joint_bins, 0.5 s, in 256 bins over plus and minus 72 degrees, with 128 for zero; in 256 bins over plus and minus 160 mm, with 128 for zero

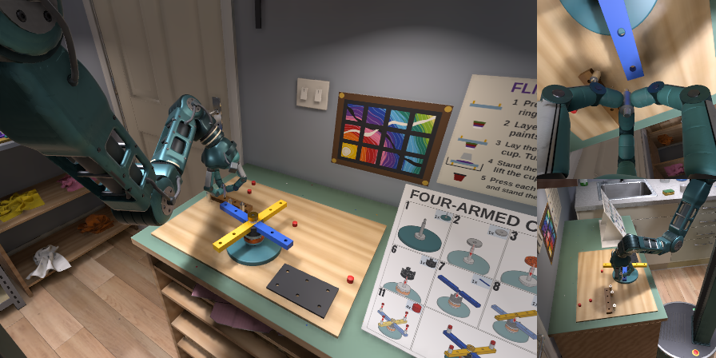R joints -48 21 95 -42 -107 -111, 411 259 116, 1 1 -100, -80 60 0, 10, tips 0 -13 135, 12 7 135, -11 7 135. Torso joints 751. Base. Camera 115 -361 547, 51 70 -50, 80 -59 -1

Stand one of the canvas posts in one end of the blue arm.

130 121 139 128 128 122 0 128 128 128 128 128 128 128 128 128 128 128 128 128
